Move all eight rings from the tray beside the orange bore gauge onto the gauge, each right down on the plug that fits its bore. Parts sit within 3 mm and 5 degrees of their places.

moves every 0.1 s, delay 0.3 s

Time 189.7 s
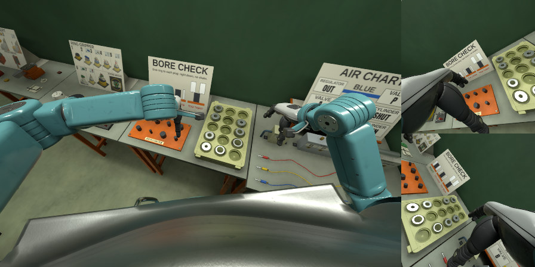C558 R562607322500600500490500599096t515488623i521606624m504606625e600600250 L477607329500600500511500401096t515512623i521394624m504394625e407564293

hold
B502502501
B507508502
B513517505
B520525507
B526532509
B531539511
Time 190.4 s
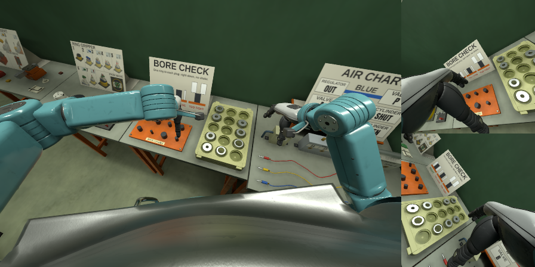C558 R561607322500600500490500599096t515488623i521606624m504606625e598600250 L476606329500600500511500401096t515512623i521394624m504394625e406564293

B535544513
B538548514
B539550515
B540551515
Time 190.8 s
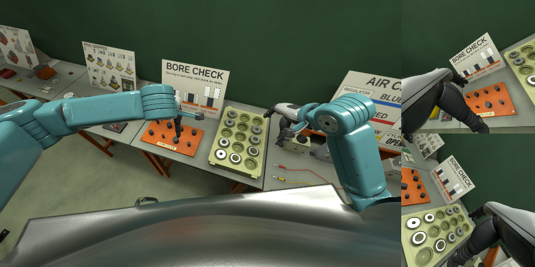C558 R562607322500600500490500599096t515488623i521606624m504606625e599600250 L477607329500600500511500401096t515512623i521394624m504394625e406564293

B541551515
B540550514
B537547514
B534543513
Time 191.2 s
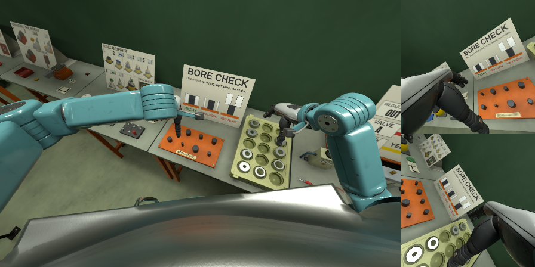C558 R562607322500600500490500599096t515488623i521606624m504606625e600600250 L477607329500600500511500401096t515512623i521394624m504394625e407564293

B530538511
B525531509
B519524507
B513516505
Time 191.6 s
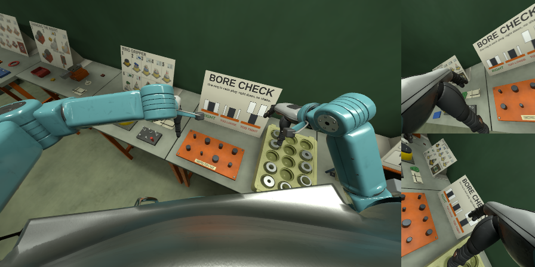C558 R562607321500600500490500599096t515488623i521606624m504606625e600600249 L477607329500600500511500401096t515512623i521394624m504394625e408564292

B506508502
hold
hold
hold
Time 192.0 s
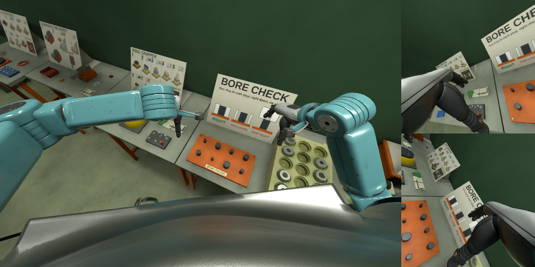C558 R562607321500600500490500599096t515488623i521606624m504606625e601600249 L477607329500600500511500401096t515512623i521394624m504394625e408564292

hold
hold
hold
hold
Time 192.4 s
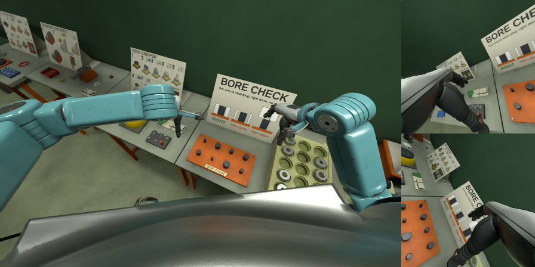C558 R562607322500600500490500599096t515488623i521606624m504606625e600600250 L477607329500600500511500401096t515512623i521394624m504394625e407564293

hold
hold
R501501501 L498500501
R507507503t500506501i500494501m500494500 L489500505
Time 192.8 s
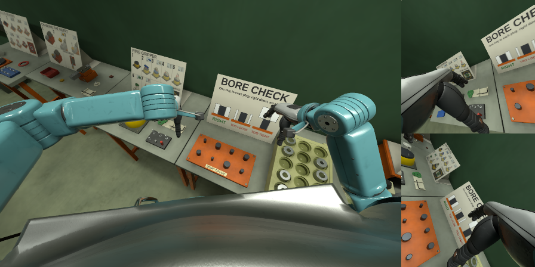C558 R562607322500600500490500599096t515488623i521606624m504606625e600600250 L477607329500600500511500401096t515512623i521394624m504394625e407564293

R514515504500501500500t500511501i500489501m500488500 L478500510
R522523505t500511501i500488501m500488500 L465500516
R528528504500501500500t500512500i500488500m500488500 L455500521
R531531500500501500500t500512500i500489500m500488500 L449500524
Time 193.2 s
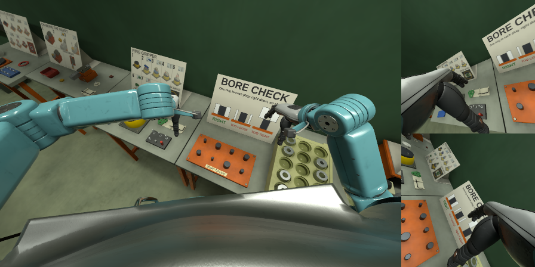C558 R565610323500600500490500600091t515494624i521599626m504600625e600600247 L472607331500600500511500401096t515512623i521394624m504394625e403564291

R531532494500502500500t500504500i500501500m500498500 L447500525e466487478
R528532487t500511500i500494500m500496500 L447500525
R525533481501502500500t500502500i500498500 L450499524
R522534478t500504500m500495500 L458499519
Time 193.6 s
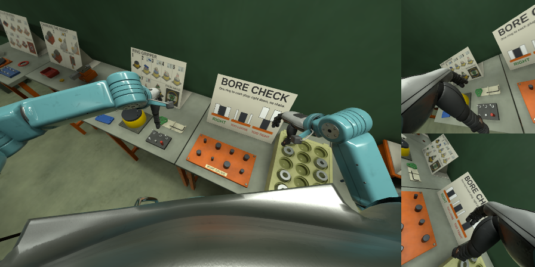C558 R577623323500600499492501600065t515507624i521587626m504587625e602599235 L452607341500600500511500401096t515512623i521394624m504394625e389560283

R520534476500501499500t500503500i500499500m500498500 L469500514
R517535477500501499500t501518498i500489499m500495499 L483500508
R517536478500502500500t500499500i500499500m500498500
R516537479t500495500i500501500
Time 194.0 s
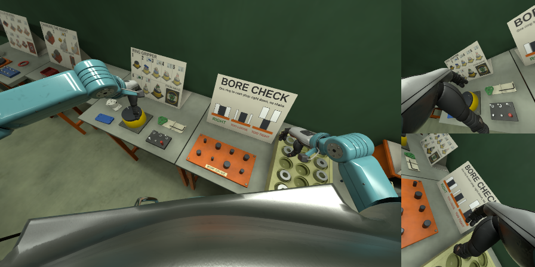C558 R587637314500600500494500600058t515512625i521585626m504584625e601596219 L435607349500600500511500401096t515512623i521394624m504394625e382557276

R515538481500501500500i500504500
R514540484
R513540487500501499500t500499500
R511534490
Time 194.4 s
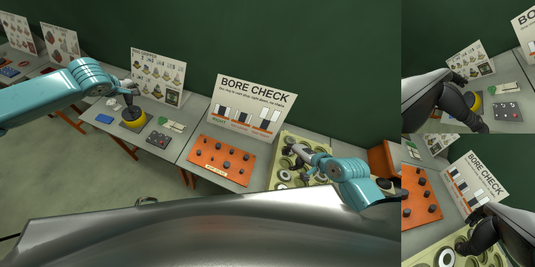C558 R593652305499600500495500600055t515512624i521582626m504582625e598594210 L433606350500600500511500401096t515512623i521394624m504394625e381557276

R509526493
R505515496
hold
hold
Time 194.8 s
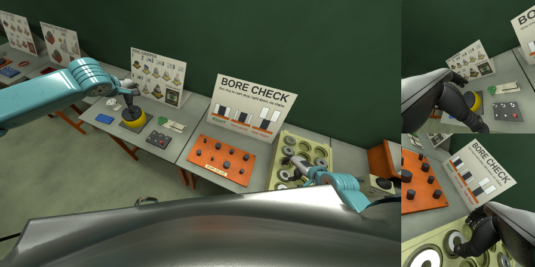C558 R598667301500600500496500600056t515511624i521582625m504582625e597594209 L433606350500600500511500401096t515512623i521394624m504394625e381557276

hold
R501506499
R501512498t500503500i500497500m500497500
R501514498t500505500i500495500m500495500
R501512499t500505500i500495500m500495500
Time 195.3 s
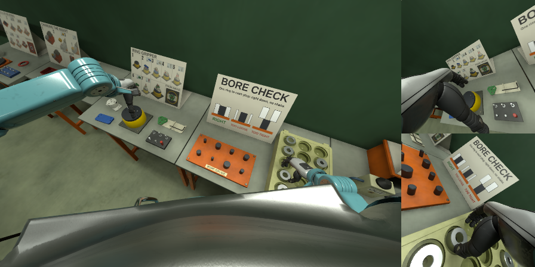C558 R599668300500600500496500600056t515511624i521582625m504582625e597594210 L433606350500600500511500401096t515512623i521394624m504394625e381557276

R500508500t500505500i500495500m500495500
R500505500t500499500i500495500m500495500
R500503500i500498500m500495500
Rt501514498i500492499m500496499
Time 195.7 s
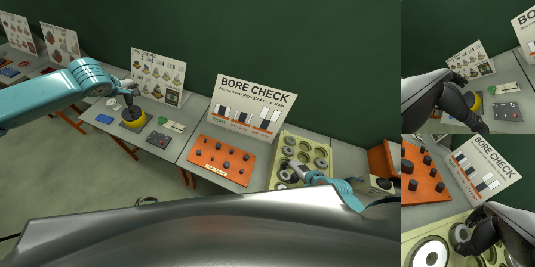C558 R599674300500600500496500600047t515515624i521578625m504577625e597595211 L433606350500600500511500401096t515512623i521394624m504394625e381557276

Rt502531493i499483496m500493497
Rt504542487i499476493m500488496
Ri499476493
R500498500t504540486i499473492m501485496
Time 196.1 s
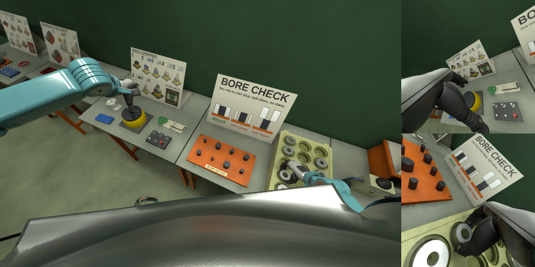C558 R599674300500600500496500600044t515516624i521575625m504575625e596595211 L433606350500600500511500401096t515512623i521394624m504394625e381557276

R500495500
R500487501
R500477501
R493472504500498500500
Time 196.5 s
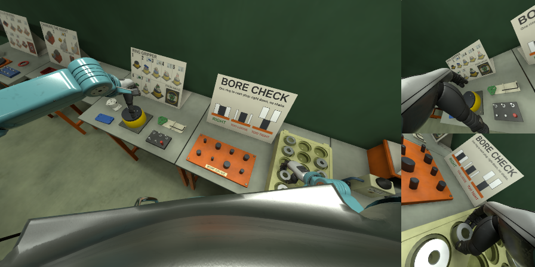C558 R599674299500600500496500600042t515518624i521575625m504575625e596595210 L433606350500600500511500401096t515512623i521394624m504394625e381557276

R481471512500495500500
R468478520500491500500
R459489525500487500500
R454496527500486500500e495516528
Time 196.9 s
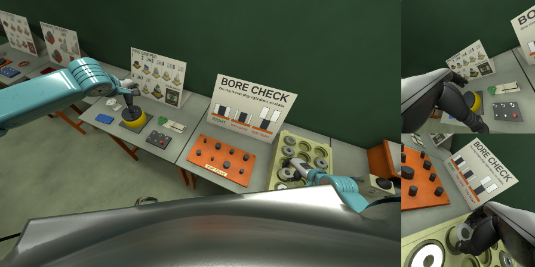C558 R595664302500600500493500600042t515518624i521575625m504575625e597594209 L433606350500600500511500401096t515512623i521394624m504394625e381557276

R453498528500486501500e492517531
R453499528500486501500
R454499527500486500500
R454500527501486500500
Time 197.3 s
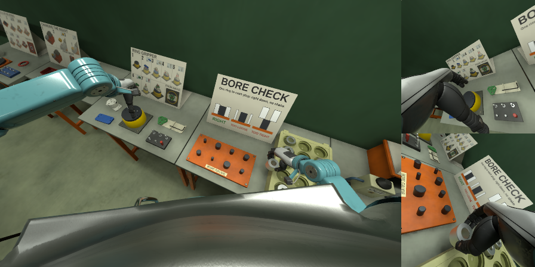C558 R577662312500600500474500597042t515518624i521575625m504575625e596600220 L433606350500600500511500401096t515512623i521394624m504394625e381557276

R454502528501486500500
R455505527500486501500
R456507526500487501500
R462508522500489500500
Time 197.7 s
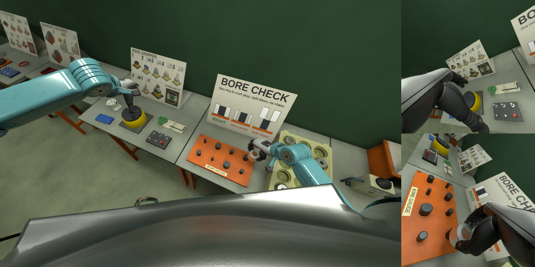C558 R558663324501600500455500589042t515518624i521575625m504575625e591606236 L433607350500600500511500401096t515512623i521394624m504394625e381557276

R471509517501491500500
R482507511501494501500
R492503505
hold
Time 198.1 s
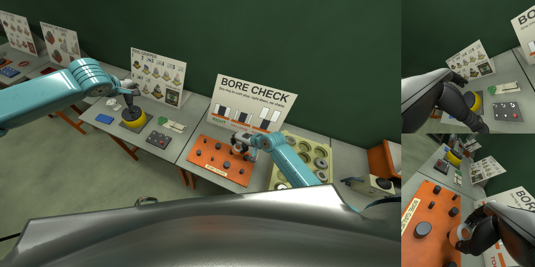C558 R542667333501600500441501581042t515518624i521575625m504575625e584609250 L433607350500600500511500401096t515512623i521394624m504394625e381557276

R500499499500500500500
hold
R500500500
R501506500501500499500
R502513499501500498500
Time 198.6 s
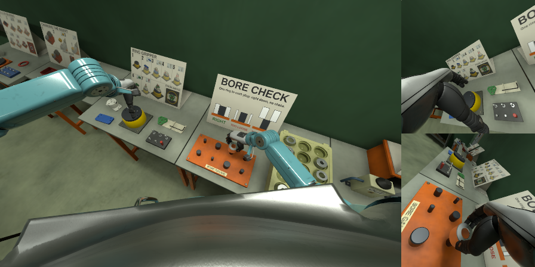C558 R540668335500600500439500579042t515518624i521575625m504575625e583609252 L433607350500600500511500401096t515512623i521394624m504394625e381557276

R501516499
R501516500
R500516500
R500517500t502531491i500480495m501489497
